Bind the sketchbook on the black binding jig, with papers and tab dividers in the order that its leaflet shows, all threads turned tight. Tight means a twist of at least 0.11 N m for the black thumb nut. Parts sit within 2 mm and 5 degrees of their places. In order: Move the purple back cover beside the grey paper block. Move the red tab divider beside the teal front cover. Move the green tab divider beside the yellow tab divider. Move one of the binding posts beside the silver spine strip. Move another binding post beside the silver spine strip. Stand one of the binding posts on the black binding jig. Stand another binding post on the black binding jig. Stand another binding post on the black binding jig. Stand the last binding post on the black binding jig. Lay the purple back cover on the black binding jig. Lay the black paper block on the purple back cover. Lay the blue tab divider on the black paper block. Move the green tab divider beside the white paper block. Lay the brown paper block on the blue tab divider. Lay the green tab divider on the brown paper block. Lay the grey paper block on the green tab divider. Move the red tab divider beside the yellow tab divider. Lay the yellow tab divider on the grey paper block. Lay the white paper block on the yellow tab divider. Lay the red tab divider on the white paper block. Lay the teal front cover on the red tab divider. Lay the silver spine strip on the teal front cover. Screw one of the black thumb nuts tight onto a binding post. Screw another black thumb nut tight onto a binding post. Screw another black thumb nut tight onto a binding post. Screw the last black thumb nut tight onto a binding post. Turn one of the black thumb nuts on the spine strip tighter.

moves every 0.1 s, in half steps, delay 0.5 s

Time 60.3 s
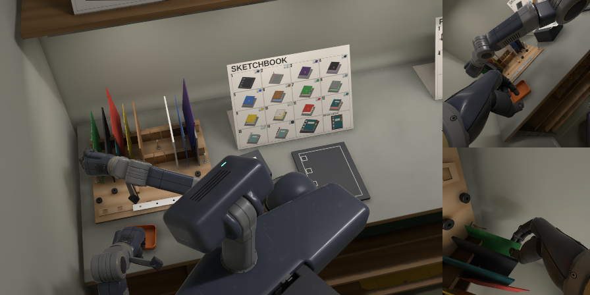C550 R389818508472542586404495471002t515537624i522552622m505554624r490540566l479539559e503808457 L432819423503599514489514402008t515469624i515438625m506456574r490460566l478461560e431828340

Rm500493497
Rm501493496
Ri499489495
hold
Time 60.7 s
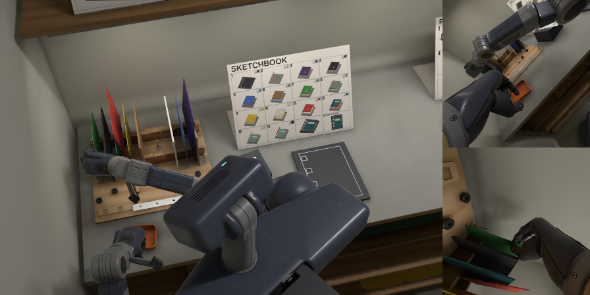C550 R389818508472542586404495471000t516541624i521553622m504553625r490540566l479539559e503808457 L432819423503599514489514402008t515469624i515438625m506456574r490460566l478461560e431828340

hold
R502484498
R502468498
R502446498e494476523
R502432498
R500418498
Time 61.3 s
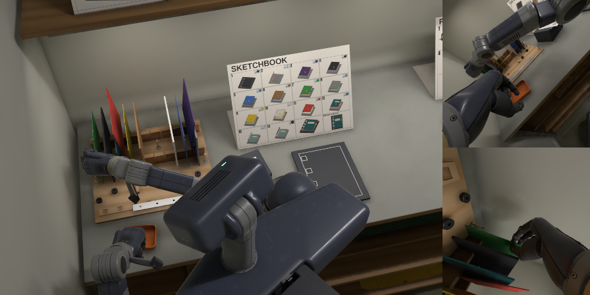C550 R389818508472542586404495471000t516540624i523552622m503552624r490540566l479539559e503808457 L432819423503599514489514402008t515469624i515438625m506456574r490460566l478461560e431828340

R500412498
R502408498
R502408498
R502408498
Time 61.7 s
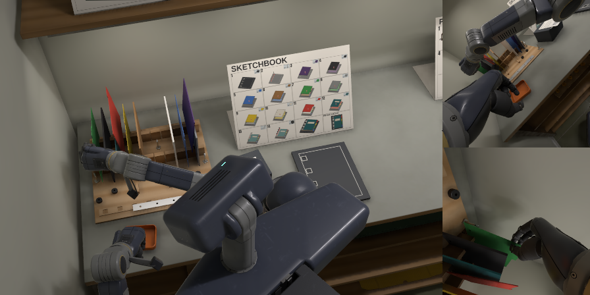C550 R389808508472542586404495471000t517540624i523552622m503552624r490540566l479539559e502804461 L432819423503599514489514402008t515469624i515438625m506456574r490460566l478461560e431828340

R500406498
R500406498
R504410499
R519422505
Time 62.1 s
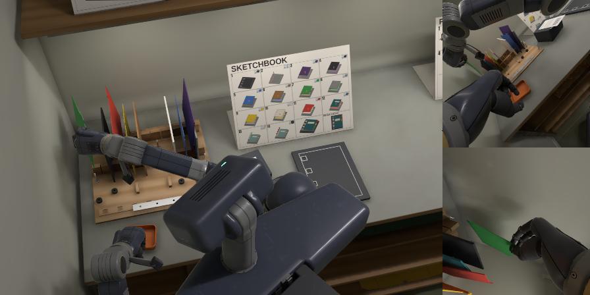C550 R389788508472542586404495471000t517540624i523551622m503552624r490540566l479539559e498796466 L432819423503599514489514402008t515469624i515438625m506456574r490460566l478461560e431828340

R538440516
R558468527
R572492534
R577502537
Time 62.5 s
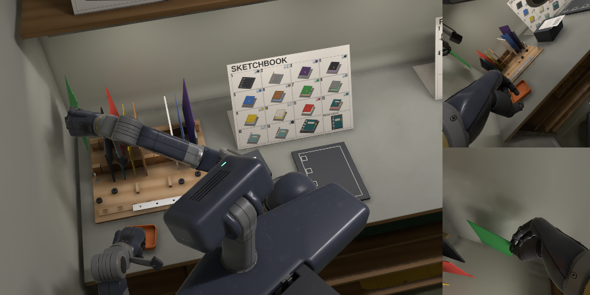C550 R389768508472542586404495471000t517540624i523551622m503551624r490540566l479539559e494785470 L432819423503599514489514402008t515469624i515438625m506456574r490460566l478461560e431828340

R575502536e558518515
R574506534e559518513
R566514529
R542534519
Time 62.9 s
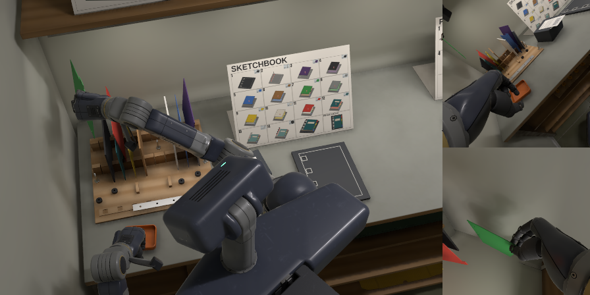C550 R400761513472542586404495471000t517540624i523551622m503551623r490540566l479539559e500784474 L432819423503599514489514402008t515469624i515438625m506456574r490460566l478461560e431828340

R515552506
R502550498
R499534496
R501516496
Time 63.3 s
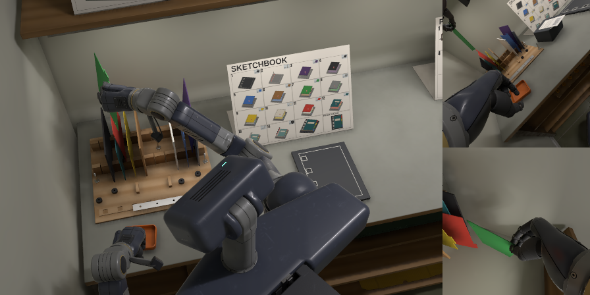C550 R416763521472542586404495471000t517540624i523551622m503551623r490540566l479539559e513789476 L432819424503599514489514402008t515469624i515438625m506456574r490460566l478461560e431828340

R502504498
hold
hold
hold
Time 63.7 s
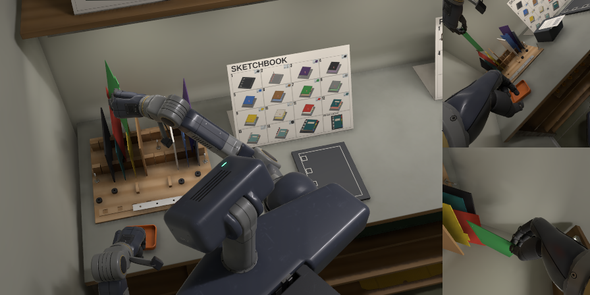C550 R418772522472542586404495471000t517540624i523551622m503551623r490540566l479539559e517796473 L432819424503599514489514402008t515469624i515438625m506456574r490460566l478461560e431828340

hold
hold
R501498496
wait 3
R499498496502504498500
R499498496503508496500
R497498495503510494500
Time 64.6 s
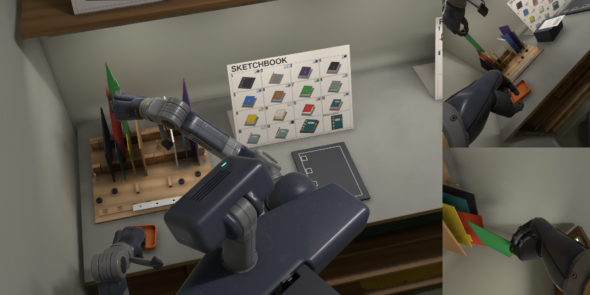C550 R418773522472542586404495471000t517540624i523551622m503551623r490540566l479539559e517796473 L432819424503599514489514402008t515469624i515438625m506456574r490460566l478461560e431828340

R497498495505512493500
R497498495505514493500
R497496495505514493500
R499496496505514493500
R499496496505512493500
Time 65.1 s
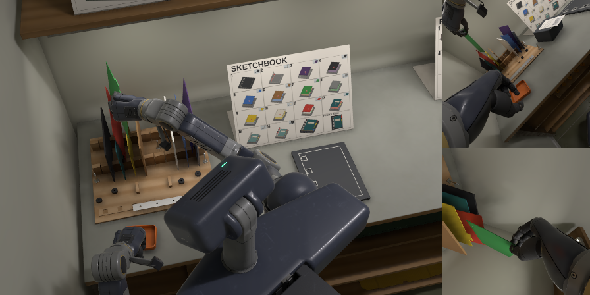C550 R418773521476542588403497475000t517540624i523551622m503551623r490540566l479539559e515795473 L432819424503599514489514402008t515469624i515438625m506456574r490460566l478461560e431828340

R497496495505510495500
R498496498503508496500
R500498498502506498500
hold
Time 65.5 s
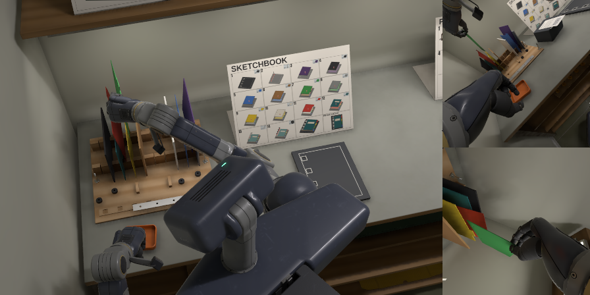C550 R417773521488539591401504485000t517540624i523551622m503551623r490540566l479539559e510793473 L432819424503599514489514402008t515469624i515438625m506456574r490460566l478461560e431828340

hold
hold
hold
R502512498
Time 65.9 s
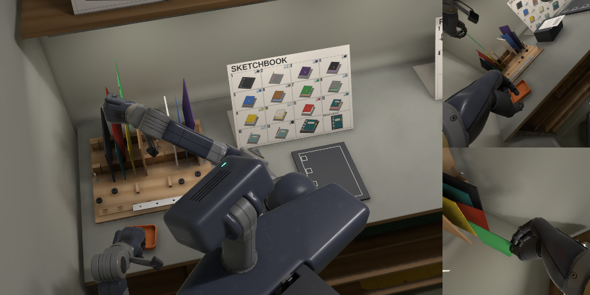C550 R417772521496537593401508492000t517540624i523551622m503551623r490540566l479539559e507792473 L432819423503599514489514402008t515469624i515438625m506456574r490460566l478461560e431828340

R504526499
R504540499502500498500
R503550496
R500554498
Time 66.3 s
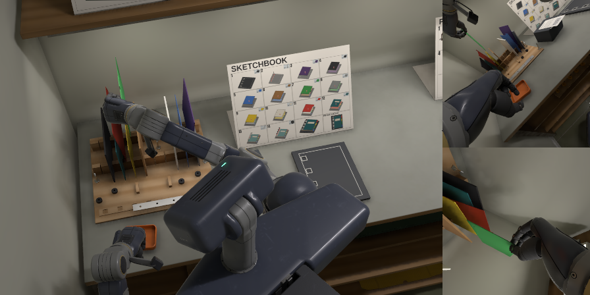C550 R417772521496537593401508493000t517540624i523551622m503551623r490540566l479539559e507792473 L432819423503599514489514402008t515469624i515438625m506456574r490460566l478461560e431828340

R500554498
R502554498
R500552498
R496548497501500496500
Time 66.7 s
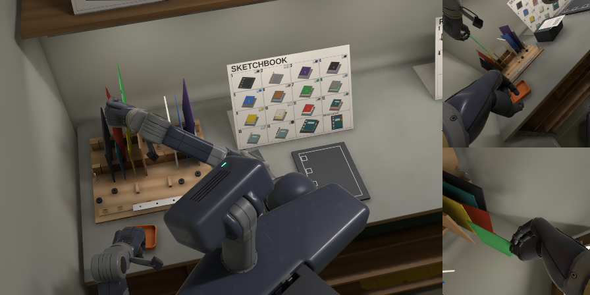C550 R417779521497536593401509493000t517540624i523551622m503551623r490540566l479539559e510797470 L432819423503599514489514402008t515469624i515438625m506456574r490460566l478461560e431828340

R491544494501500492500e499504496
R487540494504500488500
R486536496504500488500
R488530496502500490500
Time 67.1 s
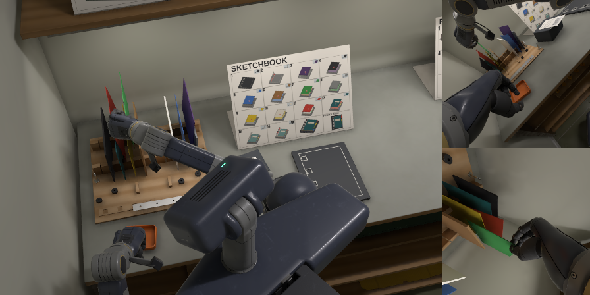C550 R417792521497536593401509493000t517540624i523551622m503551623r490540566l479539559e512804466 L432819423503599514489514402008t515469624i515438625m506456574r490460566l478461560e431828340

R492526497501500492500
R496518497
R501514496
hold
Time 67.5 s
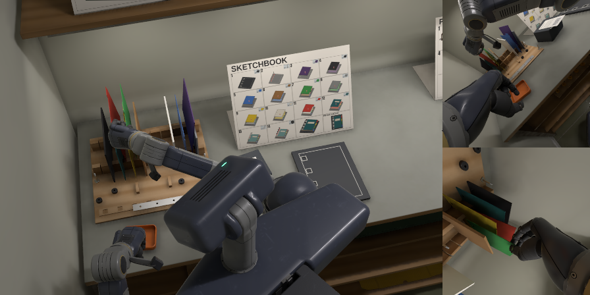C550 R415802520499535594401515494000t517540624i523551622m503551623r490540566l479539559e511804465 L432819424503599514489514402008t515469624i515438625m506456574r490460566l478461560e431828340

hold
R500498500
hold
hold
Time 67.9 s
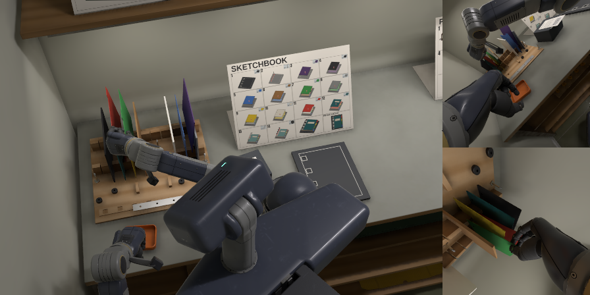C550 R413807520501534594402520494000t517540624i523551622m503551623r490540566l479539559e510805464 L432819423503599514489514402008t515469624i515438625m506456574r490460566l478461560e431828340

hold
Rt501507498i499495498m500501500
Rt499500500i500499500m500499500
Rt500499500i500502500m500501500
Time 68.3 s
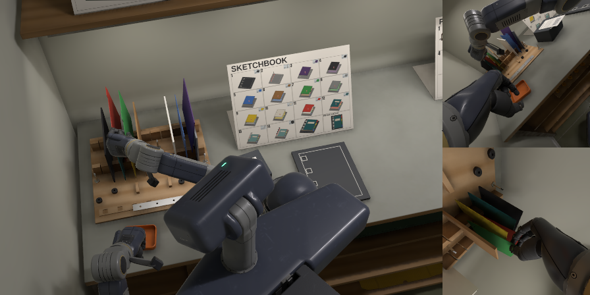C550 R413808520501534594402520494000t517540624i523551622m503551623r490540566l479539559e510805464 L432819423503599514489514402008t515469624i515438625m506456574r490460566l478461560e431828340

Rt500497500i500503500m500502500
Ri500503500m500503500
R503498496
R504494485t499497499i500503501m500503500
R507492471t499497500i501503502m502504501
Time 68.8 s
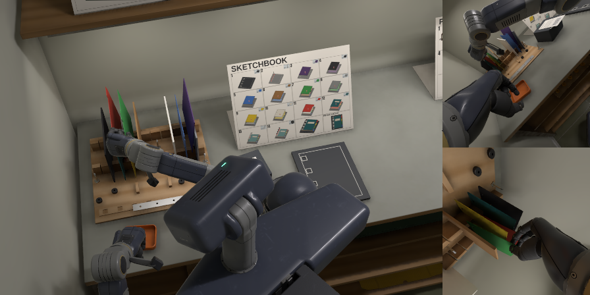C550 R413808520501534594402520494000t517538625i523552622m503552624r490540566l479539559e510805464 L432819423503599514489514402008t515469624i515438625m506456574r490460566l478461560e431828340

R509490455i501504502m502504501
R509490441t499499500i501503502m502503501
R507500430498500500500i500502501
R504510426492500501500
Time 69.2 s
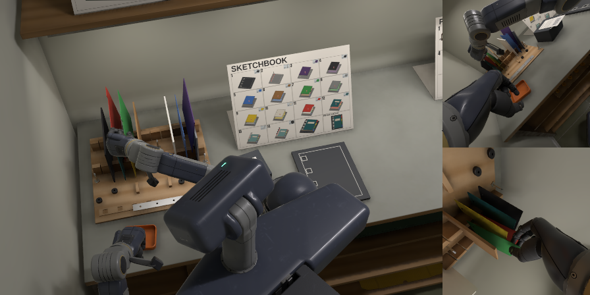C550 R413807520501534594402520494004t517536625i523555622m503555624r490540566l479539559e510805464 L432819424503599514489514402008t515469624i515438625m506456574r490460566l478461560e431828340

R496516439481500503500i500501500m501501500
R491518456473500506500
R488518472467502507500
R485518479466502509500
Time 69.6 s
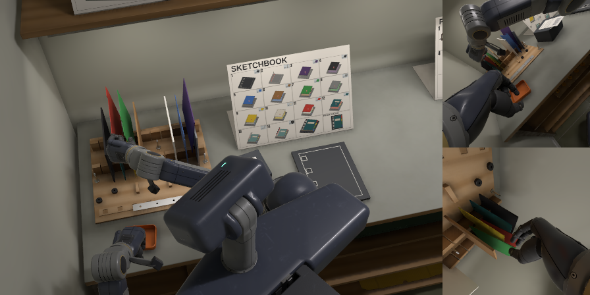C550 R415806509500534594402519493011t516533624i524559625m505559625r490540566l479539559e511809461 L432819423503599514489514402008t515469624i515438625m506456574r490460566l478461560e431828340

R485516481466500509500
R487516482467498507500
R489516482467500507500
R488516484468500509500
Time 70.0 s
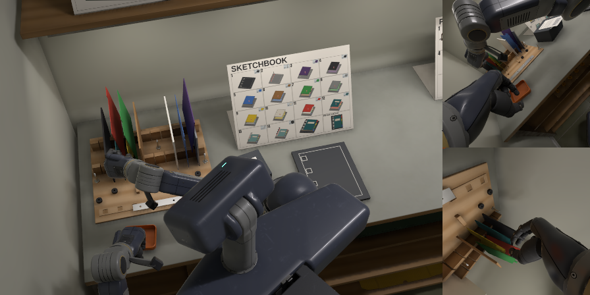C550 R413810497499549587402515490012t515534624i524560625m506560625r490540566l479539559e508810458 L432819423503599514489514402008t515469624i515438625m506456574r490460566l478461560e431828340

R490512486475500506500
R493508491481500503500
hold
R500500498498500502500
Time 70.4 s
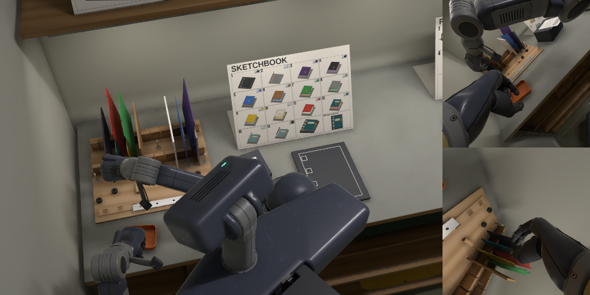C550 R409815492496569572401507488012t515534624i524560625m507560625r490540566l479539559e506810458 L432819423503599514489514402008t515469624i515438625m506456574r490460566l478461560e431828340

hold
R502498498
hold
hold
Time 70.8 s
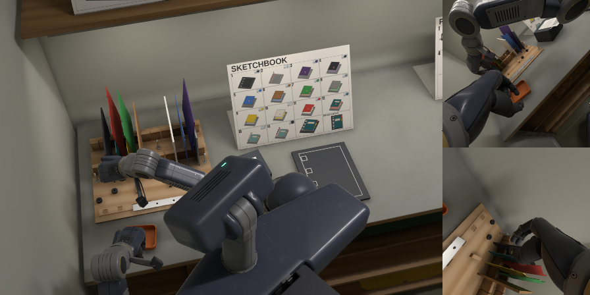C550 R407818489493581559401501488012t515534624i524560625m507560625r490540566l479539559e505809457 L432819423503599514489514402008t515469624i515438625m506456574r490460566l478461560e431828340

hold
R502500500
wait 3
Rt500498501i500502501
Rt499489502i499513503m499494496
Rt499473503i497528503m498482476
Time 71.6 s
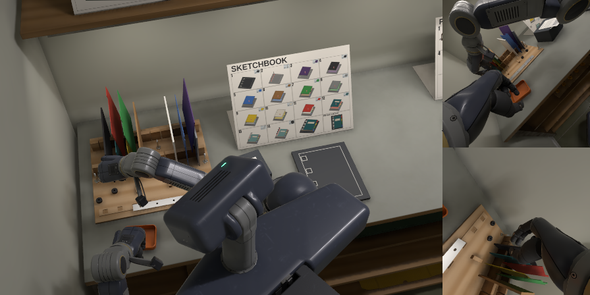C550 R407818490493581558401500487012t515534624i524560625m507560625r490540566l479539559e505810457 L432819423503599514489514402008t515469624i515438625m506456574r490460566l478461560e431828340

Rt500463500i495536500m499484461
Rt501466497i496532496m500492460
Rt501479496i494519496m501499476
Rt500490497m501499490
Rm501500495
hold
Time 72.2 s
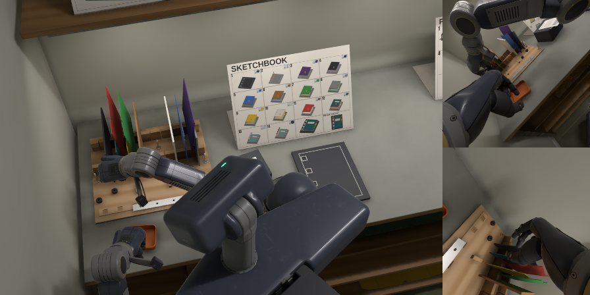C550 R407818490493581558401500487041t514509627i521587628m505544601r490540566l479539559e505810457 L432819423503599514489514402008t515469624i515438625m506456574r490460566l478461560e431828340

Rt500512501i500492501
Rt500517501i500488501
Rt500516501i500488501
Rt500513500
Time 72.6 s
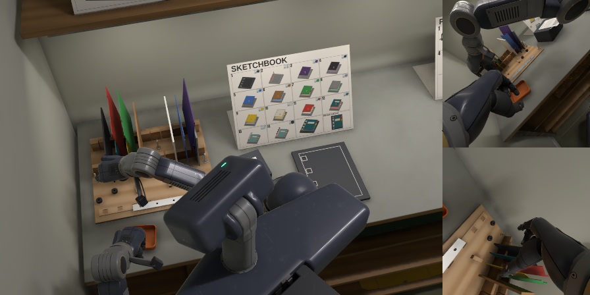C550 R407818490493581558401500487070t515489623i516605624m506542577r490540566l479539559e505810457 L432819423503599514489514402008t515469624i515438625m506456574r490460566l478461560e431828340

Rt500514500i500492499
Rt500514500i500490499
Rt500512500i500490500
Rt500509500i500488500
